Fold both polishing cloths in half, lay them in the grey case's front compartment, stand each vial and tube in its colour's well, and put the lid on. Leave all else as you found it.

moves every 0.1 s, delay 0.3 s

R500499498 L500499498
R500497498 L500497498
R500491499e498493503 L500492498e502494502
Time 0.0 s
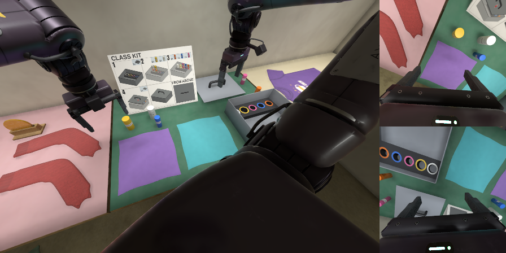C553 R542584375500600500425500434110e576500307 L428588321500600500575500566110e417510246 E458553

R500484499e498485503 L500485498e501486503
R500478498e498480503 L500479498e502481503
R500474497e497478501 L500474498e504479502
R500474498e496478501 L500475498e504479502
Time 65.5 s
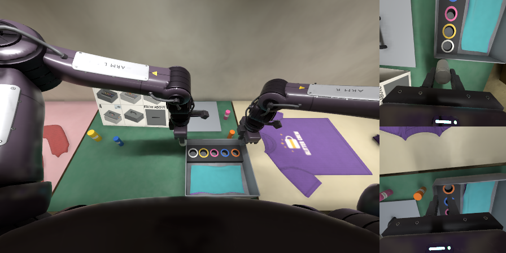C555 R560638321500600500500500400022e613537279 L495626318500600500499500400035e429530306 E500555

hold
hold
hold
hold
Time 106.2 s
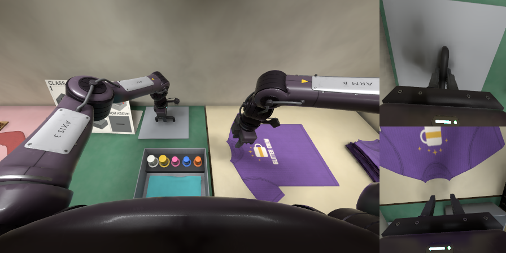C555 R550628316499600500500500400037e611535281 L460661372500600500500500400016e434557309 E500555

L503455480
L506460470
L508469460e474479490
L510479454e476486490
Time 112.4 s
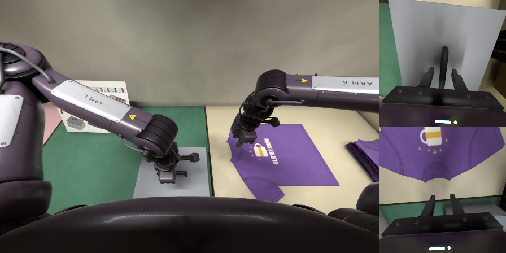C555 R550628316499600500500500400037e611534281 L480631284500600500499500400045e416531302 E500555

L464473517e456487464
L462484517e462491464
L470490514e472495472
L481494509
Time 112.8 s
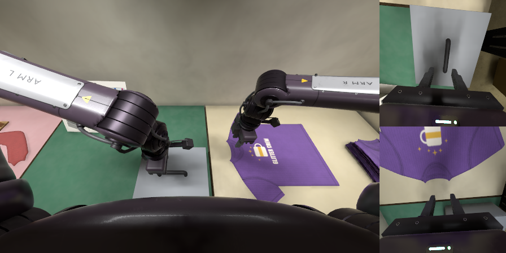C555 R550628316499600500500500400037e610535281 L472613288500600501499501400045e399519288 E500555

L491497504
hold
hold
hold
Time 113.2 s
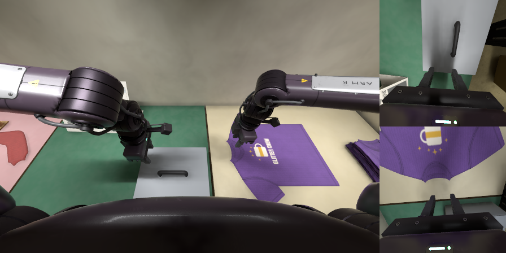C555 R551628316499600500500500400037e611535281 L461609294501600500499500400045e391518279 E500555

hold
hold
hold
hold
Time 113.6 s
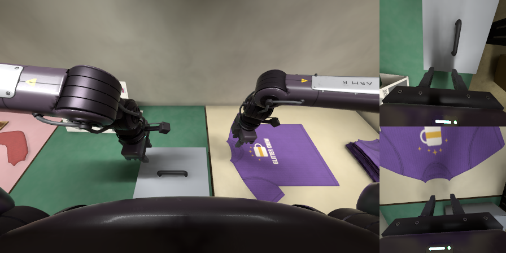C555 R550628316499600500500500400037e611535281 L461609294500600500499500400045e391518279 E500555

hold
hold
hold
hold
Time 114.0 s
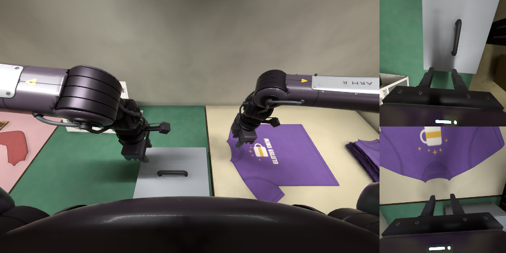C555 R550628316499600500500500400037e611534281 L461609294500600500499500400045e391518280 E500555

hold
hold
hold
hold
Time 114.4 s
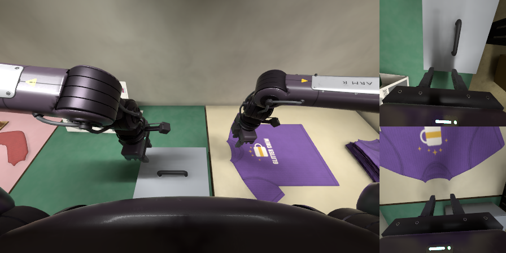C555 R550628316499600500500500400037e611534281 L461609294500600500499500400045e391518280 E500555

done
